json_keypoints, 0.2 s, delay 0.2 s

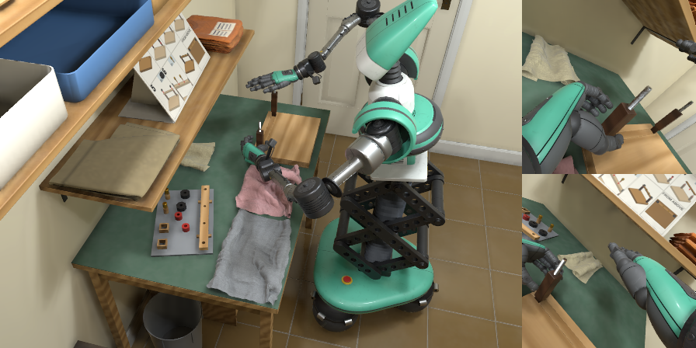R 488 -108 204, 38 19 -91, 83 37 42, 29, tips 56 104 75, 26 142 99, 4 153 102, -17 144 98, -39 121 88. L 507 16 88, -4 -96 -27, -100 6 -7, 47, tips 15 -16 125, 21 -78 125, 4 -78 125, -13 -78 122, -28 -80 109. Base. Camera 133 1469 1286, 18 -72 -67, -97 -25 0
{"right": {"points": [443.4, -130.1, 312.7, 468.2, -117.0, 193.5, 508.7, -98.6, 214.0], "thumb": [55.7, 103.7, 74.5], "index": [26.1, 142.0, 99.1], "middle": [4.1, 153.3, 102.0], "ring": [-17.2, 144.3, 97.7], "little": [-39.1, 120.7, 88.1]}, "left": {"points": [511.6, 131.2, 120.0, 473.3, 17.7, 85.6, 540.4, 13.6, 90.4], "thumb": [15.4, -15.6, 124.6], "index": [20.7, -77.8, 125.3], "middle": [3.9, -78.2, 125.4], "ring": [-12.7, -78.3, 121.8], "little": [-27.6, -80.5, 109.1]}, "base": [0.0, 0.0, 0.000]}

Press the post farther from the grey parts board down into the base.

{"right": {"points": [443.5, -130.2, 312.7, 468.4, -117.0, 193.6, 508.6, -98.8, 213.9], "thumb": [56.0, 104.1, 74.3], "index": [26.4, 144.6, 95.5], "middle": [4.2, 153.2, 102.3], "ring": [-17.2, 144.4, 97.6], "little": [-40.4, 123.3, 84.8]}, "left": {"points": [513.2, 156.0, 148.9, 474.0, 49.7, 97.1, 541.1, 45.8, 98.1], "thumb": [15.4, -15.9, 124.6], "index": [20.6, -78.4, 125.2], "middle": [3.9, -78.6, 125.3], "ring": [-12.7, -78.5, 122.0], "little": [-27.6, -80.5, 109.0]}, "base": [-0.2, 0.0, 0.000]}
